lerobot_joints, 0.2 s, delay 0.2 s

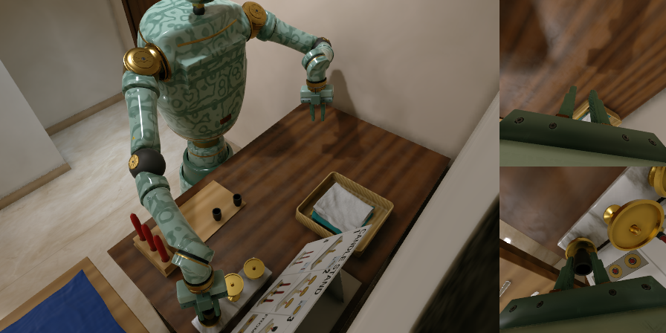R joints 65 37 -34 37 71 -90 47, 617 -524 79, 19 -11 -98, 53 85 1, 29. L joints 60 46 -55 124 109 -132 50, 438 206 180, 19 1 -98, 87 46 18, 24. Torso joints 312. Base. Camera 897 -651 897, -48 50 -72, 74 67 -2
{"right_j1.pos": 65.5, "right_j2.pos": 37.3, "right_j3.pos": -34.3, "right_j4.pos": 36.8, "right_j5.pos": 70.8, "right_j6.pos": -90.3, "right_j7.pos": 47.1, "right_grip.pos": 26, "left_j1.pos": 60.3, "left_j2.pos": 45.8, "left_j3.pos": -55.0, "left_j4.pos": 124.5, "left_j5.pos": 108.8, "left_j6.pos": -131.7, "left_j7.pos": 50.0, "left_grip.pos": 22, "t1.pos": 312.4, "forward.pos": 0.0, "left.pos": 0.0, "turn_left.pos": 0.0}

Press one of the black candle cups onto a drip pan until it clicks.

{"right_j1.pos": 68.4, "right_j2.pos": 35.1, "right_j3.pos": -34.5, "right_j4.pos": 29.7, "right_j5.pos": 70.1, "right_j6.pos": -88.1, "right_j7.pos": 42.9, "right_grip.pos": 26, "left_j1.pos": 60.3, "left_j2.pos": 45.7, "left_j3.pos": -55.0, "left_j4.pos": 124.3, "left_j5.pos": 108.7, "left_j6.pos": -131.7, "left_j7.pos": 50.0, "left_grip.pos": 22, "t1.pos": 312.4, "forward.pos": 0.0, "left.pos": 0.0, "turn_left.pos": 0.0}
